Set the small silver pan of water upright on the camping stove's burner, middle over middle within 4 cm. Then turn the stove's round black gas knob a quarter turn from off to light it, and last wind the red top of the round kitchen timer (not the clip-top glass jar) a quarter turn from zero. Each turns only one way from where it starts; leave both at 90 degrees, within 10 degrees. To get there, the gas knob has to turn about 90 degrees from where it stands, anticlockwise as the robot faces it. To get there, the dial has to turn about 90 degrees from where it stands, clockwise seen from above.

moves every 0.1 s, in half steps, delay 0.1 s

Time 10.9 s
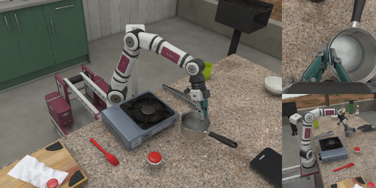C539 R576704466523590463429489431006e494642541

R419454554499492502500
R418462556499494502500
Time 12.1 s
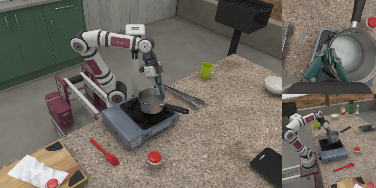C539 R523697502528590467440489421006e421648545

R487532510
R494522505
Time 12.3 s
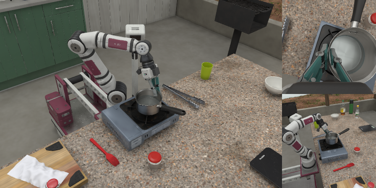C539 R522700503528590467440489420006e420649545

R498514503
R499510502
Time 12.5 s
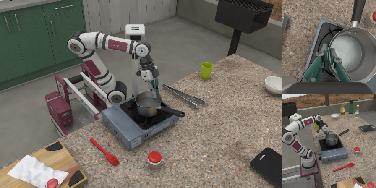C539 R522703503527590466441488421006e420649546

hold
hold
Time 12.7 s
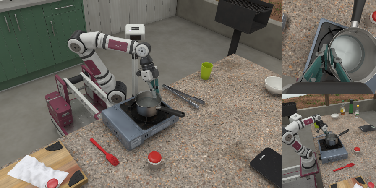C539 R522703503527590466440488421006e420649546

R499504502
R500502500501500498532
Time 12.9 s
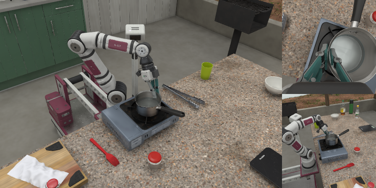C539 R522703503527590466440488421006e420649546

hold
hold
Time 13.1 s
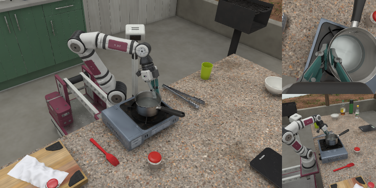C539 R522703503527590467440489421024e420649546

hold
hold
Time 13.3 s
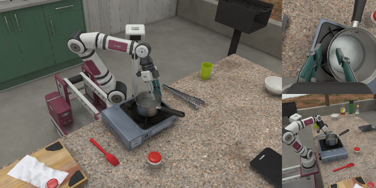C539 R522703503528590466440489420038e420649546

hold
R492472511
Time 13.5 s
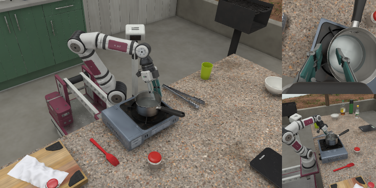C539 R522703503528590466440489420038e420649546

R483448520e481510496
R475436524505498496500
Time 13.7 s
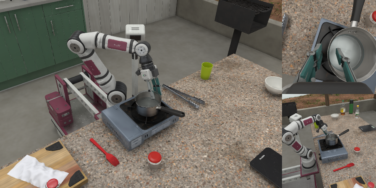C539 R521700504528590466440489421038e419649546

R466440522510496493500
R445454516518494486500
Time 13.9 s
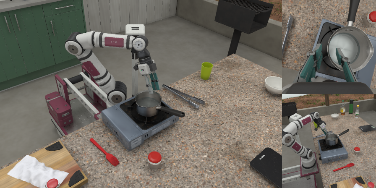C539 R518693507530590469441492420038e416651545

R424470508526494479503
R410486500530494477500e405580477
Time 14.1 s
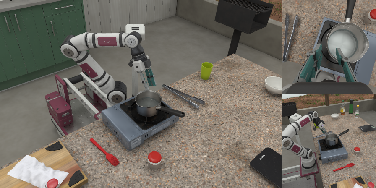C539 R511689508536590476442501418038e410655545

R404496495531494478500e409588475
R396506492533494480500e416594479
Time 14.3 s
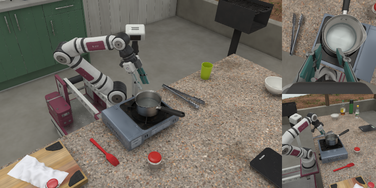C539 R502688508544589487445515418041e399663543

R394512491533496482500e424598485
R396518489533496482500
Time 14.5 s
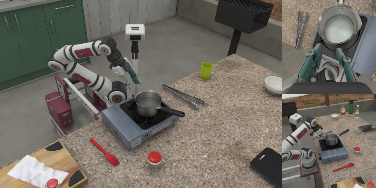C539 R488689506552585501449533420041e386679540

R397522488533496482503
R401526486533496482500
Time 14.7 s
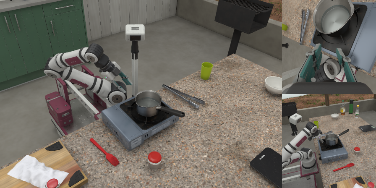C539 R479691505557582510452543423041e382685539

R404532485533496482503e464570528
R411536486532496481500e479538554
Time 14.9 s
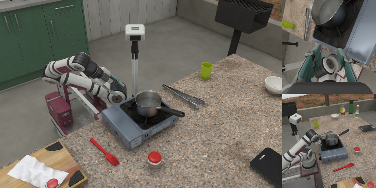C539 R466696503564573523458558430046e375699541

R415538487532496481500e490516560
R422544487530496480500e495512544
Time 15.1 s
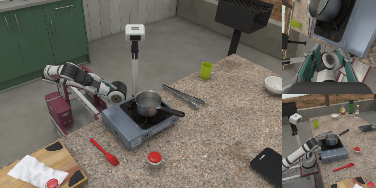C539 R457700501569565532464569437046e374701548

R432548487528494479500e495514526
R445552486527494478500e496514512
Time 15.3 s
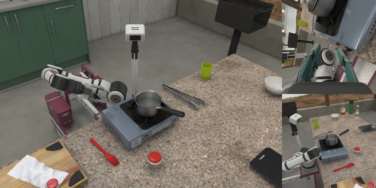C539 R449705500573554541472579445046e373703551

R460558487525492476500e496512499
R472566487524492475500e496512489
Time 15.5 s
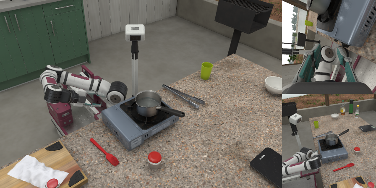C539 R444712498577543547481586452046e372705551

R487570488522494477500e496514479
R498564489516496482500e499506474
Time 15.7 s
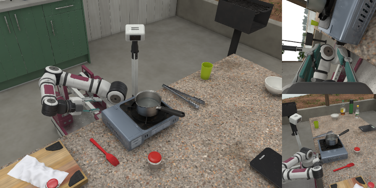C539 R443718497579534552489590458046e372706550

R504550491510496490500e501496478
R504526495e502494487
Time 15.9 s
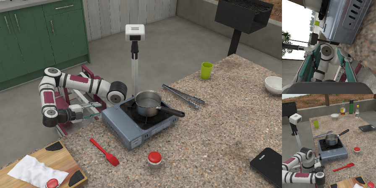C539 R443725495580525555496593463046e372707548

Re501494498
hold
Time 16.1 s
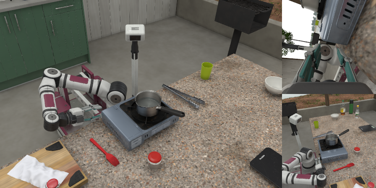C539 R443727495580524555497593464046e372707546

hold
hold
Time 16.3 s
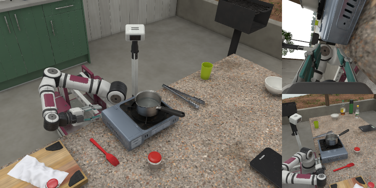C539 R443727495580525555496593464046e372706546

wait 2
R503496502
hold
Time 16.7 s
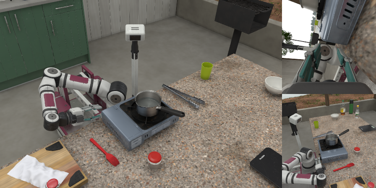C539 R443727495580525555496593464046e372706546

hold
hold
R511504508501502498500e505484506
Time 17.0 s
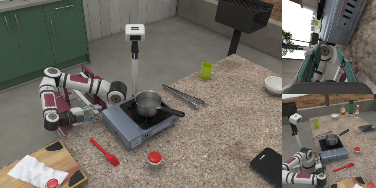C539 R444727495579525555496593464046e372706546

R522510517e510470510
R528512519e507476510
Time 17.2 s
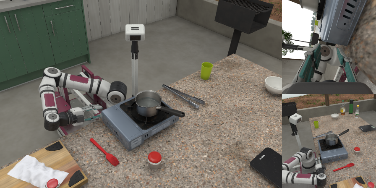C539 R444727495580524555496593464046e372705546

R528508519
R524506518
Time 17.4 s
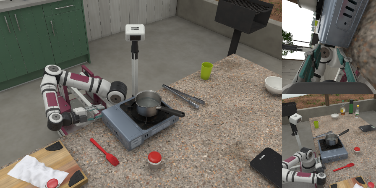C539 R447729497580524555496594465046e373702547

R519502514
R508500509
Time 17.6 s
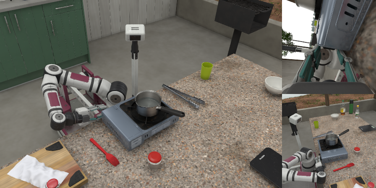C539 R450730499580524555496593465046e373702548

hold
hold
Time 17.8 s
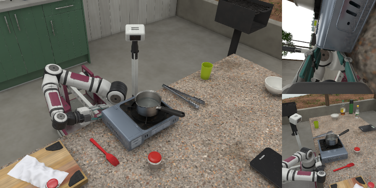C539 R451731500580524555496593465046e373702548

R502496501500502500460
R502496501500502500460
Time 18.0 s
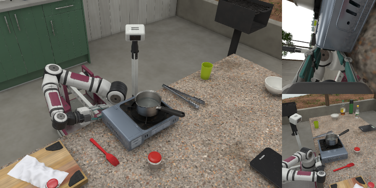C539 R451731500580524555496593465046e373702548

R500496503500500500460
R500496503500498500490
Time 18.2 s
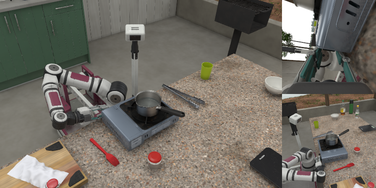C539 R452731500581524554496593465037e373702549

R500496503500500500490
R500496503500500500490
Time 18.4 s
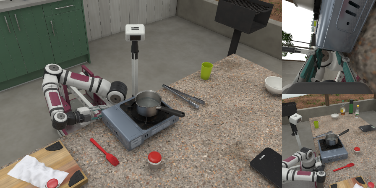C539 R452731500580524555496593465037e373702548

hold
hold
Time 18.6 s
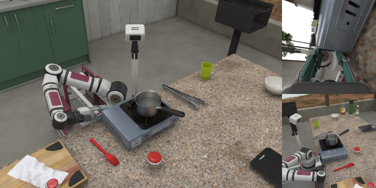C539 R452731500580524554496593465037e373702549

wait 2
R500494503492500511500
R500492503482500524500
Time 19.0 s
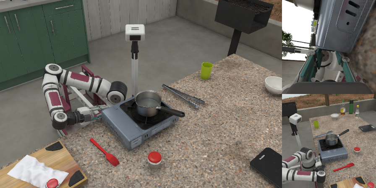C539 R452731500580524554496593465037e373701548

R500492503477500530500
R500492503477500530500
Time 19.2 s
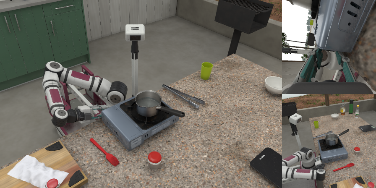C539 R452730500578535552487590459037e375697550

R500492503477500530500
R500492503477500530500
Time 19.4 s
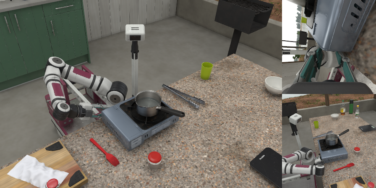C539 R452730500573548549477584451037e378690553

R502492504477500530500
R502492504478500529500
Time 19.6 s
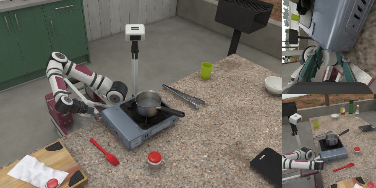C539 R452730500566560544468576444037e382684556

R502494504478500529500
R501494506478500529500
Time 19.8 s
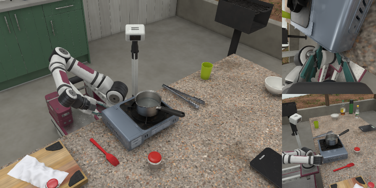C539 R452729500557573537458565437037e388677561

R501494506477500530500
R501494506477500530500
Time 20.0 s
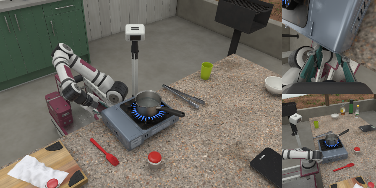C539 R452729500550580532452557433037e390674563

R501494506478500529500e532474534
R501494506478500529500
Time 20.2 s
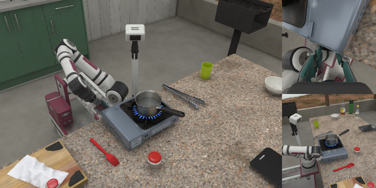C539 R453728501538590523445541427037e396669569

R501494506480500530500
R501494506479500532500
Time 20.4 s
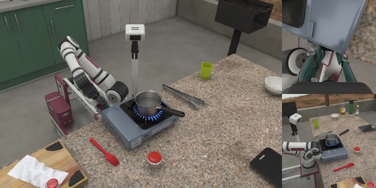C539 R453728501530594517442532425037e398668571

R501494506477500530500e529486532
R501496506478500529500
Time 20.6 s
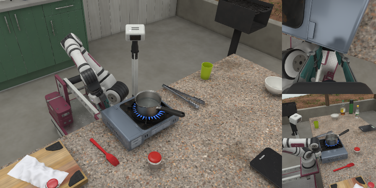C539 R453728501519598509439519423037e402665574

R501496506478500529500
R501496506478500529500
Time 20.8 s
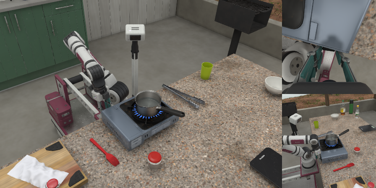C539 R453728501508600501437505422037e405663578

R501496506480500530500
R501496506481500528500e522490517
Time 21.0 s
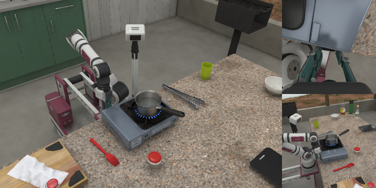C539 R454728502494599490438488423037e411661582

R499496504487500518500
hold
